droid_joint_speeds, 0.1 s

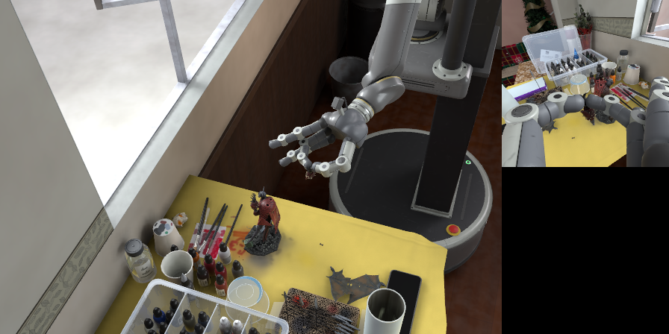R joints -94 24 -7 134 41 -62 110, 182 623 219, 38 89 -26, 89 -43 -17, 1, tips 0 -14 156, 30 108 171, 0 11 162, -30 95 176. Torso joints 666. Camera -105 1470 1253, 30 -59 -75, -92 -37 -8

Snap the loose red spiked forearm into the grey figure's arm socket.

[-0.10, 0.29, 0.01, -0.09, 0.85, -0.84, 0.47, 1.00, 0.000, 0.000, 0.000, 0.000, 0.000, 0.000, 0.000, 0.000, 0.000, 0.000, 0.000, 0.000, 0.000]
